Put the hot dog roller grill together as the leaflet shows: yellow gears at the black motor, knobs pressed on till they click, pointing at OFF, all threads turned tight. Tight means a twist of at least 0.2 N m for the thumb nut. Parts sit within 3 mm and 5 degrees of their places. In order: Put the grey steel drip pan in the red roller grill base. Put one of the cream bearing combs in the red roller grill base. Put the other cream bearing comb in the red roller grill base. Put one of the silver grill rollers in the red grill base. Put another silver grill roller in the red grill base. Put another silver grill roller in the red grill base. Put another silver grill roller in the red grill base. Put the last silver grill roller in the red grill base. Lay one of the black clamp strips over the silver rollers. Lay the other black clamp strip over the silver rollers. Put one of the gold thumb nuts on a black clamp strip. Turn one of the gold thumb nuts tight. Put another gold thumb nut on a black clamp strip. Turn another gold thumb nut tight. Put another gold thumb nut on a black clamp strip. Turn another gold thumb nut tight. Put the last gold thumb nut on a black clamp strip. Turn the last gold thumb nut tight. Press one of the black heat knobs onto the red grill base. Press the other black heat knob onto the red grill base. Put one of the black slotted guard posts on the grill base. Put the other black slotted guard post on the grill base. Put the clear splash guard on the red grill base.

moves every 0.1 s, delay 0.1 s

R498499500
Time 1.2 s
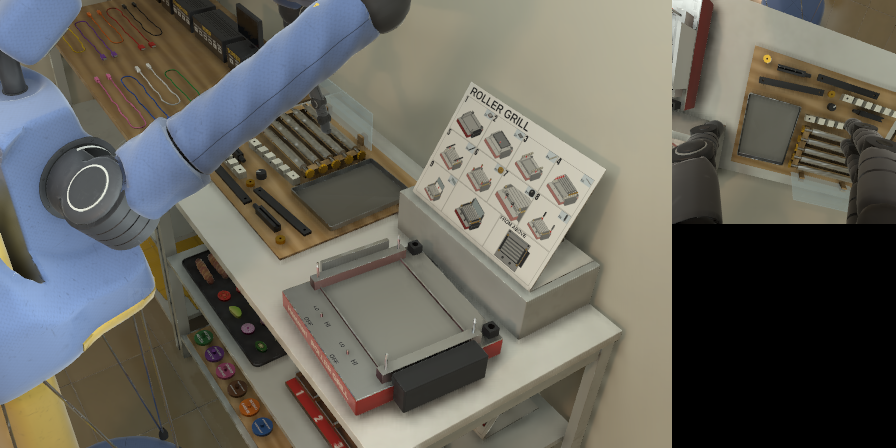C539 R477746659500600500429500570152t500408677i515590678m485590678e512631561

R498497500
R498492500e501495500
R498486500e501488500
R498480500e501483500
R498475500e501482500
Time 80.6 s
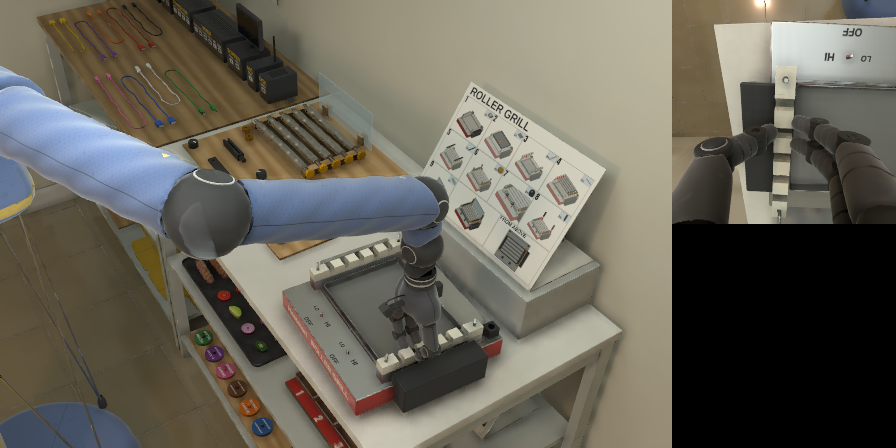C539 R537793513502600500455501589016t500480676i515518677m485519678e453663458

Rt500499500i500501500m500501500
Rt500498500i500502500m500502500
Rt500497500i500503500m500503500
hold
hold
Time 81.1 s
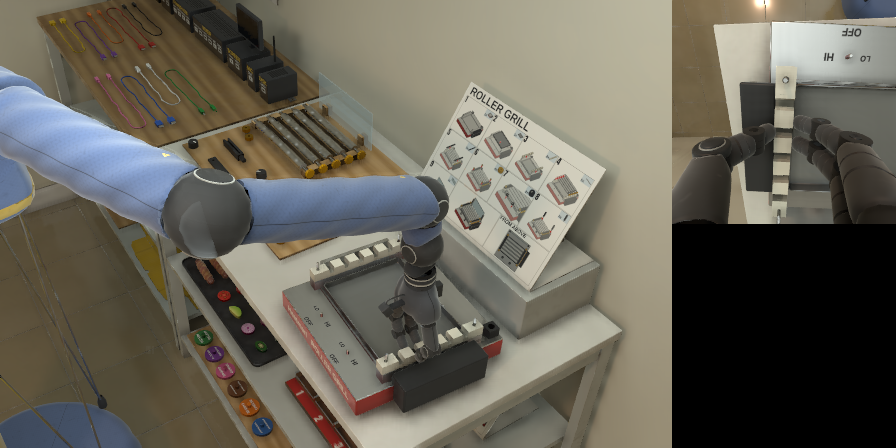C539 R537793513502600499455501589022t500477676i515522678m485522678e453663458

Rt500499500i500501500
R499495500t500499500i500501500m500501500
R498484501t500499500i500501500
R497472504500499500500t500499500i500501500m500501500
R493469515500496499500
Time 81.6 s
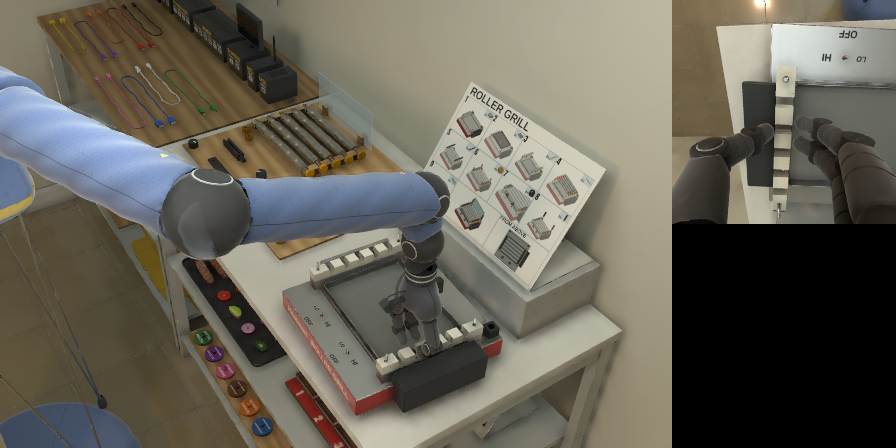C539 R537787513502600500454501589026t500475676i515523678m485523678e451662457

R489472529500493499500
R484480544501489499500
R481486556501486498500e511494516
R479492560501486497500e513494519
R478495560501486497500e514495521
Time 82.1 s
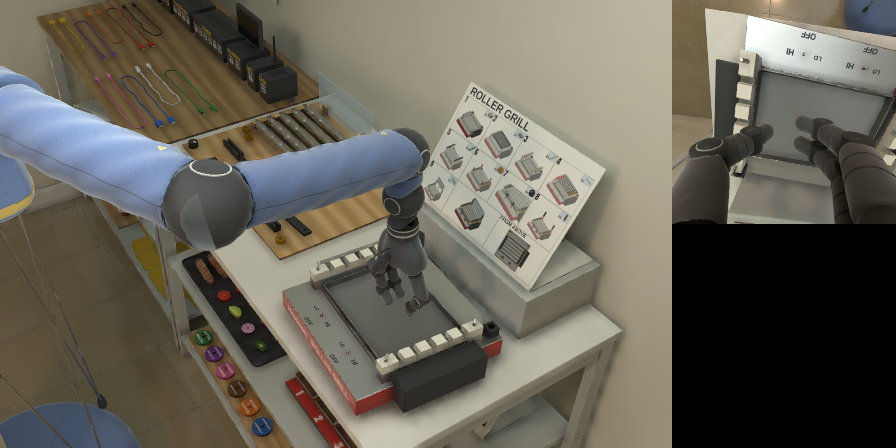C539 R529778538506600502437503578026t500475676i515524678m485524678e454658461

R477499559501485498500
R478500560501485498500
R478502560501485497500
R477503560501485497500e517498530
R478503560501485497500e518497535
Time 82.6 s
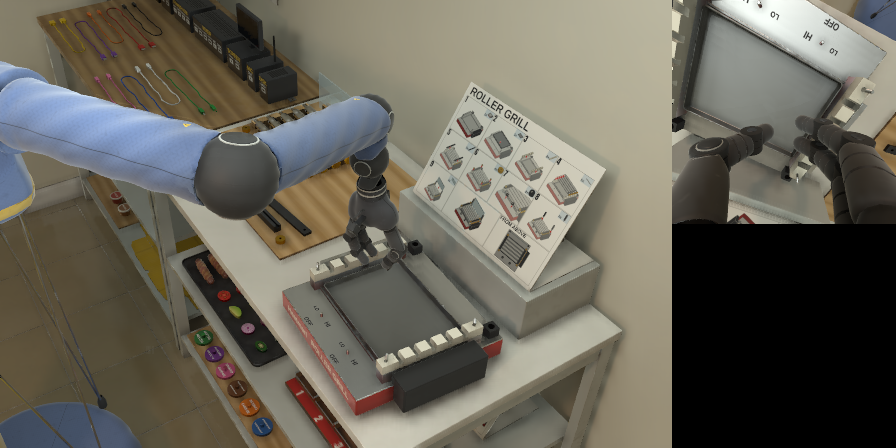C539 R518780570510599504418506557026t500475676i515524678m485524678e463657476

R479503560501485497500e518498538
R478505560501485497500
R478506559501486496500
R477507559500486496500e515503542
R477506560500485496500e515500548
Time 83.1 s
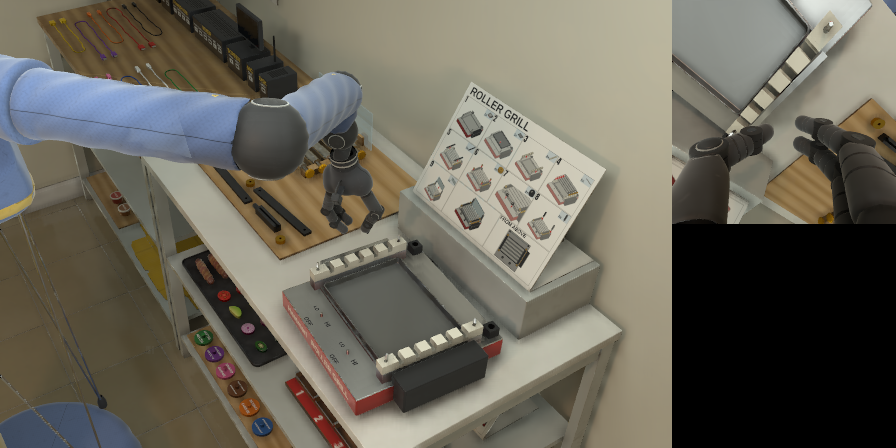C539 R507783603515599508406512533026t500475676i515524678m485524678e473656499

R478506560500485496500
R478507560500486496500
R478509558500486496500e509505550
R479507559500486496500
R478508559500486495500
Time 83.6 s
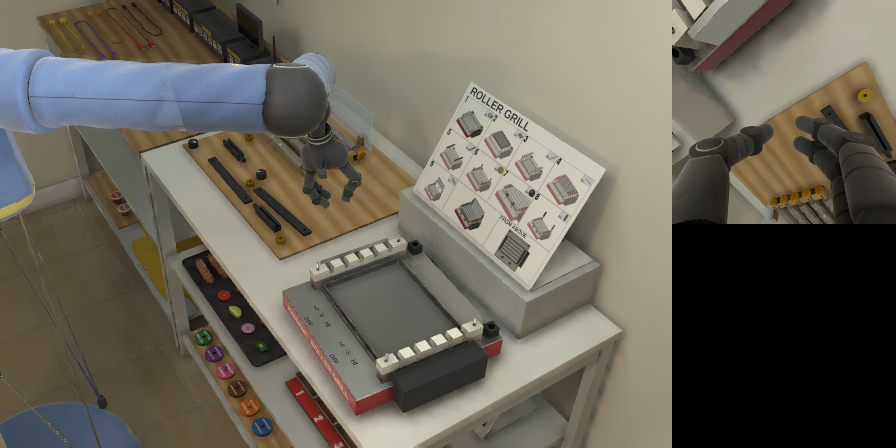C539 R496788635519597511402519506026t500475676i515524678m485524678e478657528

R477509559499486495500
R478508559499486495500e500506558
R478509559499486496500
R478509559499486495500
R478509558499486495500
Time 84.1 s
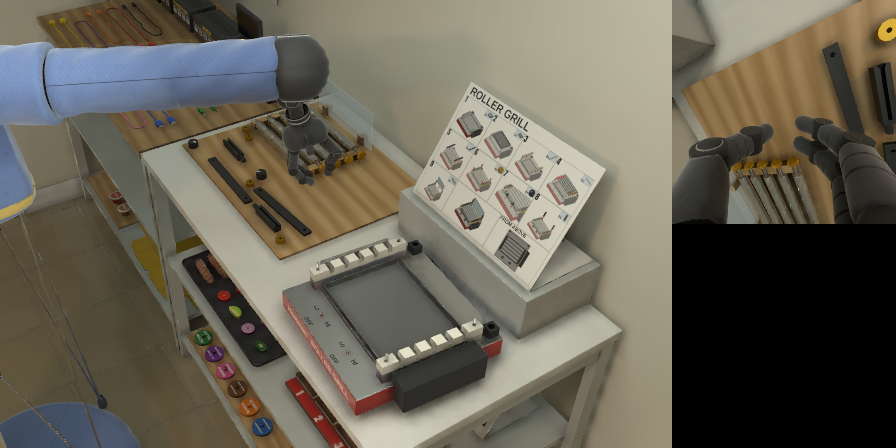C539 R485794668524596514406526480026t500475676i515524678m485524678e477661561

R478509559499486495500e489506559
R478510558499486495500
R478510556498486494500
R480510551498488495500
R485506541499490496500e485506540
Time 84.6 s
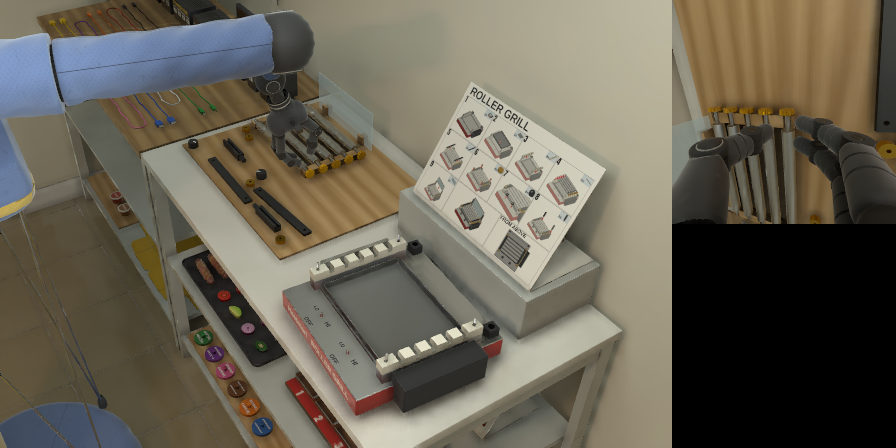C539 R474800698528594517417533455026t500475676i515524678m485524678e469665592

R489504528500493497500
R493501514
R497499504501499499500
hold
hold
